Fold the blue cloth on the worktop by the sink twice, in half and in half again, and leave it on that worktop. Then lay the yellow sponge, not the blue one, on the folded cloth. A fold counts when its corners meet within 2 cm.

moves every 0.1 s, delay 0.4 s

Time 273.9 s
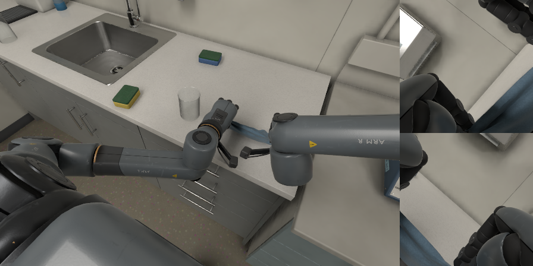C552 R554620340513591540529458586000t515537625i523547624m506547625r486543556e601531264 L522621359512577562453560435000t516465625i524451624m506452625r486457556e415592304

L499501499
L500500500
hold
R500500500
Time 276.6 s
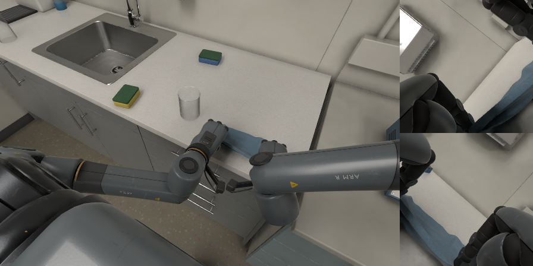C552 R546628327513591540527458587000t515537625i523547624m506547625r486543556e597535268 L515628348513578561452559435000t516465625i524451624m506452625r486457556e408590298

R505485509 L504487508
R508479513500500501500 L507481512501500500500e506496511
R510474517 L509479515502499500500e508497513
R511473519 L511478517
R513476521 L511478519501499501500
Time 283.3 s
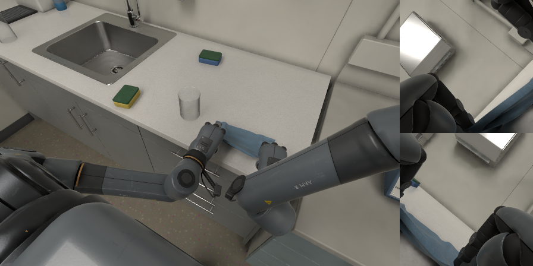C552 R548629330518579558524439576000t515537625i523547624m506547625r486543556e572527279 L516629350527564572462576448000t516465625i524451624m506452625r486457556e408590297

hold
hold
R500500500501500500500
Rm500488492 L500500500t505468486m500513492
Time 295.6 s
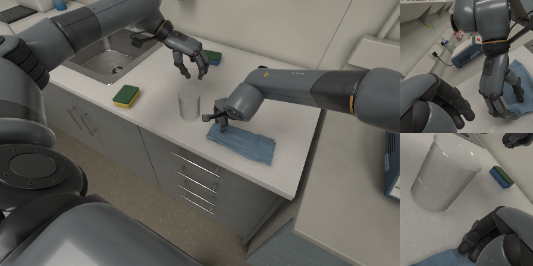C552 R518632363500600500486500599027t516525623i525568625m506568624r487540566e571538281 L497599388523597494406524525027t517475624i526431625m506431625r487460566e419550326

Rt499497502i500499501m500500501r500500497
Rt499495502i500500501m500501501r500500497
R500502500t499495502i500501501m500501501r500500497
Rt500495502m500501501r500501498
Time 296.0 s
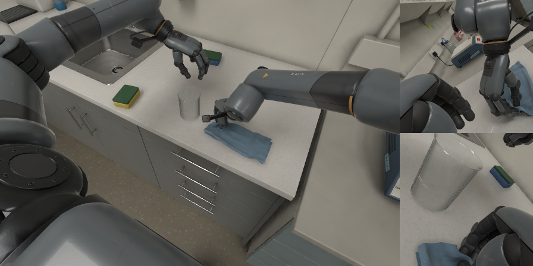C552 R518632363500600500486500599000t518543619i525558622m506559621r487540563e571538281 L497599388523597493406524525027t517475624i526431625m506431625r487460566e419550326

Ri500502501m500501501
R500502499t500497501r500501501
hold
Ri501508501m500507501
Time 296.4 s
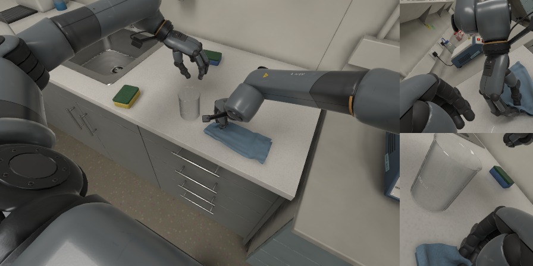C552 R518632363500600500486500599004t517538621i524558623m506560623r487541559e571538281 L497599388523597493406524525027t517475624i526431625m506431625r487460566e419550326

Ri501507501
Ri501508501m500507501
Ri501509501m500508500
Ri501509501m500507500
Rm500507500
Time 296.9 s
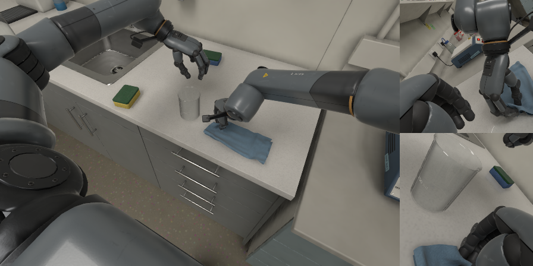C552 R518632363500600500486500599010t517537622i525562623m506566624r487542560e571538281 L497599388523597493406524525027t517475624i526431625m506431625r487460566e419550326

Rm500502500
Rm500499500
hold
Rm500498500
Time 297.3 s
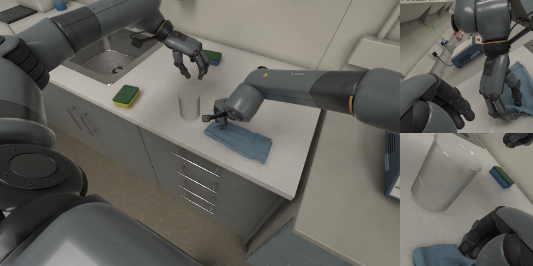C552 R518632363500600500486499599019t517536622i526569624m506574624r487542560e571538281 L497599388523597494406524526027t517475624i526431625m506431625r487460566e419550326

hold
hold
Ri501510501m500508500
hold
Ri501510501m500507500
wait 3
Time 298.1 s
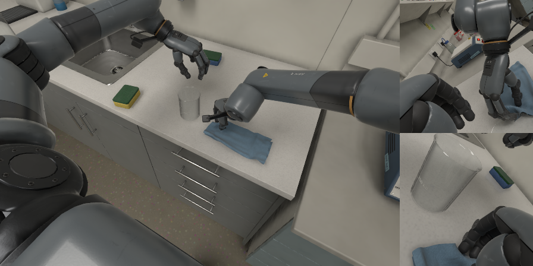C552 R518632363500600501486499599022t517536622i526573624m506576624r487542560e571538281 L497599388523597494406524526027t517475624i526431625m506431625r487460566e419550326

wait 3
Ri501511500m500508500
hold
Ri501510500
hold
Ri500503500
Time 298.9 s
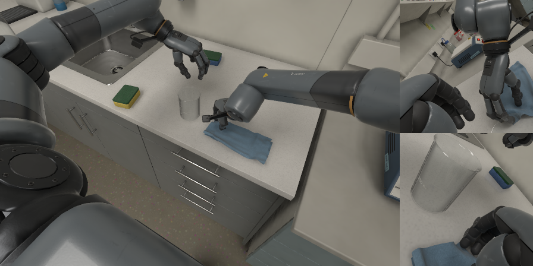C552 R518632363499600501486499599028t517535622i526579625m506581624r487542560e571538281 L497599388523597494406524526027t517475624i526431625m506431625r487460566e419550326

hold
hold
hold
Rm500501501
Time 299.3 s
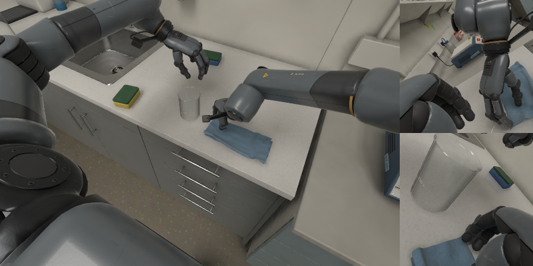C552 R518632363500600500486499599038t517535622i528591625m506589624r487542560e571538281 L497599388523597494406524526027t517475624i526431625m506431625r487460566e419550326

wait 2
R500496500
R501488500m500502501
R505480497m500501500
R509478492m500499499
R510482492 L500499499
R506492495
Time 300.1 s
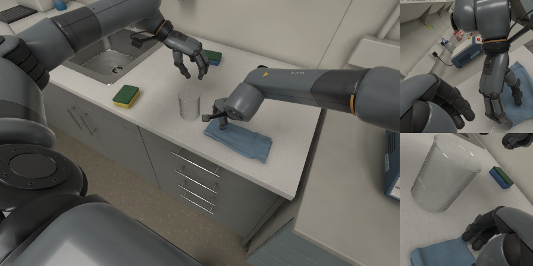C552 R518629363500600500486500599039t517535622i528591625m506590625r487542560e572536281 L497599388523597493406524525027t517475624i526431625m506431625r487460566e419550326

hold
hold
R497502505500499500500t500487501i500496500m500496500r500498507
R495503509500497500500i499491500m500490500
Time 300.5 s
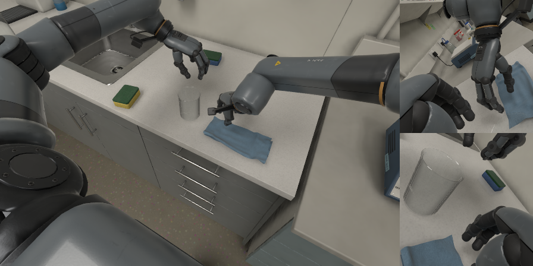C552 R522623361500600500486500599039t517535622i528591625m506589624r487542560e576530279 L496599388523597494406524526027t517475624i526431625m506431625r487460566e418550326

R494506512500496500500i499488500m500488500
R493508514500496500500i499488500m500488500
R493510512500497500500i499489500m500495500
R494512509i500495500m500495500
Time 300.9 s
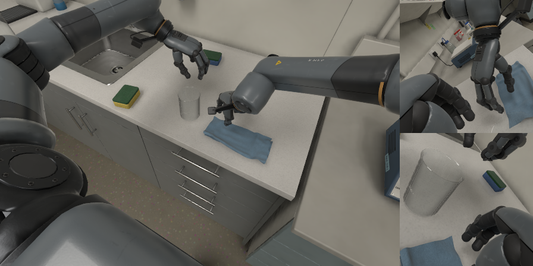C552 R521623363500600500484500599043t517526623i527587625m506585624r487540565e576532279 L496599388523597493406524525027t517475624i526431625m506431625r487460566e419550326

R496511505t500499500i500499500m500499500
R498508503t500505499i500498499m500496499r500501499
R499505501t500500501i500498500m500499500r500501500
Rt500503500i500497500m500498500
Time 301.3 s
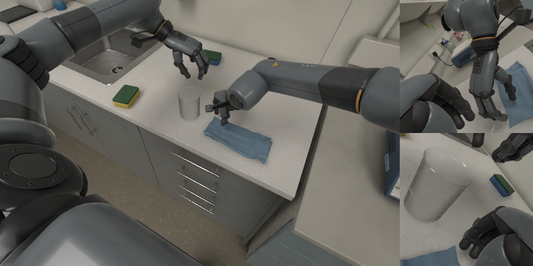C552 R518628368500600499480501598035t517522623i526574625m506574624r487540566e572541281 L496599388523597493406524525027t517475624i526431625m506431625r487460566e419550326

Rt500509498i500494499m500495499r500500498
Rt500499500i500499500m500500501r500500501
R500500500m500502501
R501502500i500503501
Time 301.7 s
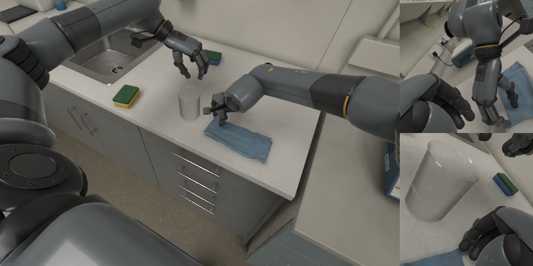C552 R517630369500600500480500598032t517523624i526572625m506571624r487541566e571543281 L496599388523597493406524525027t517475624i526431625m506431625r487460566e419550326

R501504500m500501500
R500505500
R500504499t500499500
R500504499
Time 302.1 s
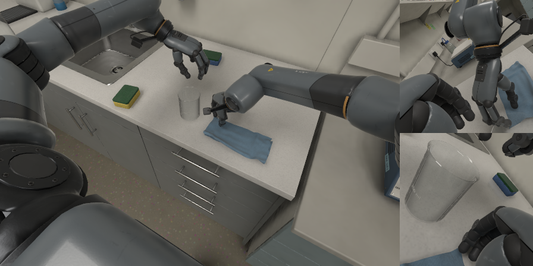C552 R517630369500600500480500598031t517523623i526571625m506571625r487541567e571543281 L496599388523597493406524525027t517475624i526431625m506431625r487460566e419550326

hold
hold
hold
hold
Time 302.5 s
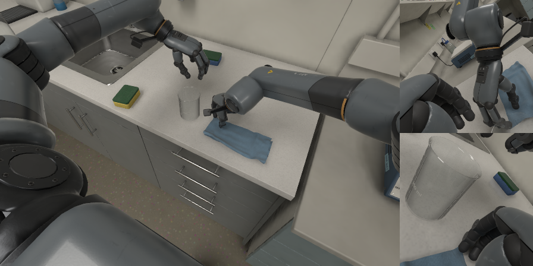C552 R517631369500600500480500598032t517523623i526571625m506571625r487541567e570544282 L496599388523597494406524525027t517475624i526431625m506431625r487460566e419550326

Rt500504501i499494500m500495500
hold
Rt500505500i499494500m500494500
Rt501506500i499494500m500494500
Rt501506500i499494500m500494500
Rt501506500i499494500m500494500
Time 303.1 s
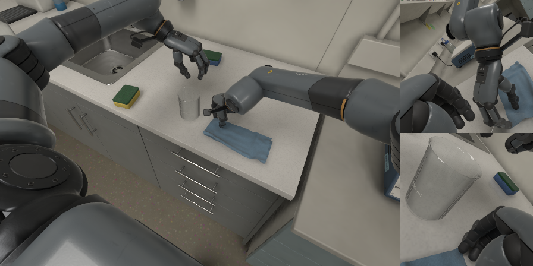C552 R517631369500600500480500598027t516524624i525567625m506568625r487541567e570544282 L496599389523597494406524525027t517475624i526431625m506431625r487460566e419551327

Rt501507500i499493500m500494500
Rt500507500i499493500m500494500
R501503500t500507499i499493499m500494499
Rt500508499i499493499m500494499
